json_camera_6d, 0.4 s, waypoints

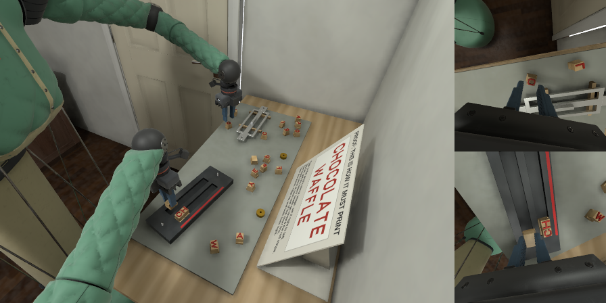R -176 149 775, 11 79 60, 78 31 -55, 19. L 6 -152 1113, -1 74 67, 77 -43 48, 28. Base. Camera 709, 1 -74 -67
{"right": {"position": [-0.176, 0.149, 0.775], "rotation": [0.621, -0.525, 0.581, 0.776, 0.308, -0.551], "gripper": 0.019}, "left": {"position": [0.006, -0.152, 1.113], "rotation": [-0.643, -0.517, 0.565, 0.765, -0.425, 0.483], "gripper": 0.028}, "base": [0.000, 0.000, 0.000]}

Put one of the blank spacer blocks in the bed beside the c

{"right": {"position": [-0.176, 0.163, 0.788], "rotation": [0.621, -0.529, 0.578, 0.775, 0.308, -0.552], "gripper": 0.013}, "left": {"position": [0.006, -0.152, 1.113], "rotation": [-0.643, -0.517, 0.565, 0.765, -0.425, 0.484], "gripper": 0.028}, "base": [0.000, 0.000, 0.000]}
